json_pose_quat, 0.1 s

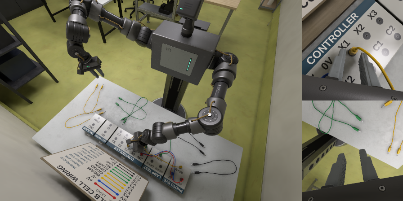R 412 -386 324, -18 20 -96, 54 -80 -26, 26. L 645 -53 84, 26 -51 -82, -89 -46 1, 25. Base. Camera 787 137 946, -49 -22 -84, -45 89 3
{"right": {"position": [0.412, -0.386, 0.324], "rotation": [0.122, -0.947, -0.290, 0.055], "gripper": 0.026}, "left": {"position": [0.645, -0.053, 0.084], "rotation": [0.161, 0.814, -0.496, 0.255], "gripper": 0.025}, "base": [0.000, 0.000, 0.000]}

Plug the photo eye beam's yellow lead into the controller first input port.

{"right": {"position": [0.419, -0.350, 0.297], "rotation": [0.089, -0.924, -0.371, 0.026]}, "left": {"position": [0.632, -0.029, 0.130], "rotation": [0.161, 0.817, -0.495, 0.248], "gripper": 0.026}}
